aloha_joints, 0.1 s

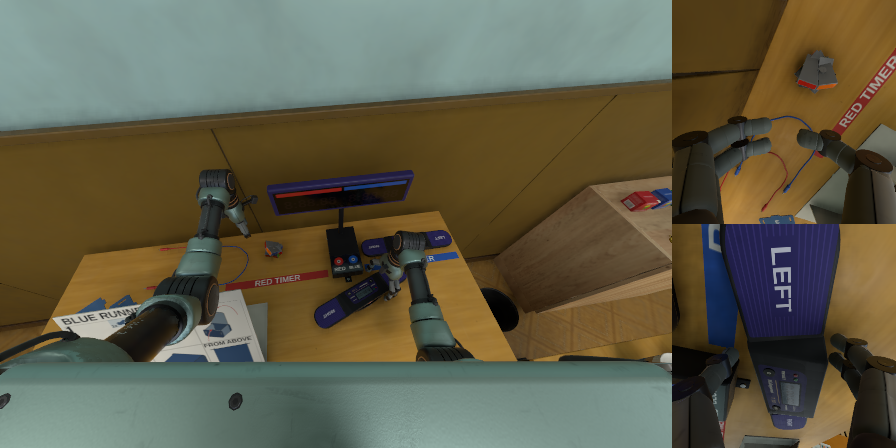R joints 5 -4 83 9 -96 151, 414 -156 26, -13 22 -97, -86 -50 0, 101, tips 0 -60 146, 12 59 147, -12 59 147. L joints 30 11 68 8 -99 29, 570 328 136, -1 2 -100, -84 -54 0, 24, tips 0 21 130, 12 -20 130, -12 -20 130. Torso joints 819. Base. Head 0 55. Camera 126 1 810, 57 0 -82, 0 -100 0
[0.528, 0.185, 1.194, 0.145, -1.733, 0.504, 0.19, 0.000, 0.021, 0.130, 0.012, -0.020, 0.130, -0.012, -0.020, 0.130, 0.091, -0.076, 1.446, 0.150, -1.668, 2.630, 0.80, 0.000, -0.060, 0.146, 0.012, 0.059, 0.147, -0.012, 0.059, 0.147, 0.819, 0.000, 0.000, 0.000, -0.002, 0.961]

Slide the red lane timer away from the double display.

[0.528, 0.185, 1.194, 0.145, -1.733, 0.504, 0.19, 0.000, 0.021, 0.129, 0.012, -0.020, 0.131, -0.012, -0.020, 0.131, 0.094, -0.070, 1.430, 0.163, -1.658, 2.619, 0.81, 0.000, -0.060, 0.145, 0.012, 0.059, 0.147, -0.012, 0.059, 0.147, 0.819, 0.000, 0.000, 0.000, -0.003, 0.961]
